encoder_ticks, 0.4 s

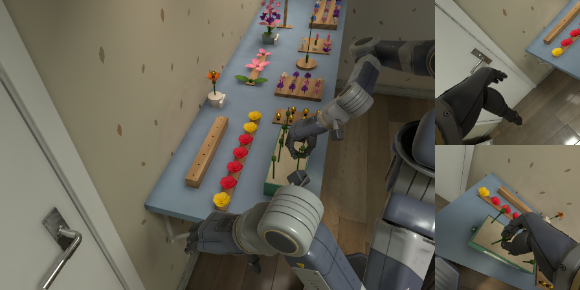R joints 32 65 -104 125 26 -87 80, 367 -31 147, 0 0 -100, 97 25 0, 7, tips 14 35 125, 24 58 126, 6 57 125, -10 40 65, -22 39 58. L joints 90 52 -37 119 67 -111 -4, 334 422 303, 0 0 -100, -100 0 0, 96, tips 15 12 123, 21 -106 124, 4 -106 125, -13 -107 122, -28 -104 102. Torso joints 589. Base. Camera 148 676 872, 43 -59 -69, -84 -54 -6
2411,2790,866,3465,2339,1060,2961,7,14,35,125,24,58,126,6,57,125,-10,40,65,-22,39,58,3073,2637,1632,3397,2810,781,2004,96,15,12,123,21,-106,124,4,-106,125,-13,-107,122,-28,-104,102,589,0,0,2048

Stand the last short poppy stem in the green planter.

2416,2781,849,3460,2323,1070,2964,0,15,38,124,24,55,125,6,57,125,-10,41,65,-21,39,58,3073,2637,1632,3397,2810,781,2004,96,15,12,123,21,-106,124,4,-106,125,-13,-107,122,-28,-104,102,589,0,0,2048
